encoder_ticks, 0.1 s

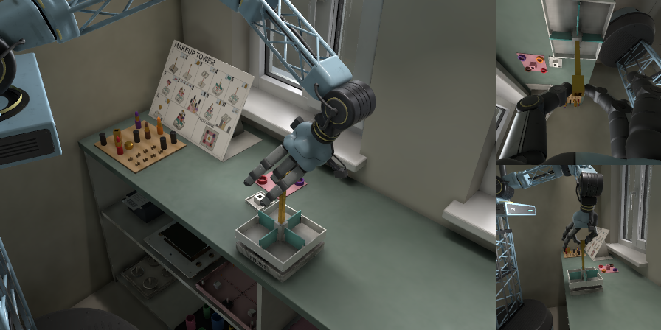R joints -12 74 -60 92 69 91 88, 651 -182 264, -23 46 -86, -92 -38 4, 17, tips 0 -22 175, 30 94 176, 0 18 178, -30 94 176. Torso joints 710. Base. Camera 165 -1034 1009, 33 73 -59, 91 -41 0
1912,2891,1364,3095,2833,3086,3050,17,0,-22,175,30,94,176,0,18,178,-30,94,176,710,0,0,2048

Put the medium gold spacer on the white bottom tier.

1920,2917,1388,3087,2853,3058,3046,2,0,-13,172,30,94,176,0,3,172,-30,95,176,710,0,0,2048
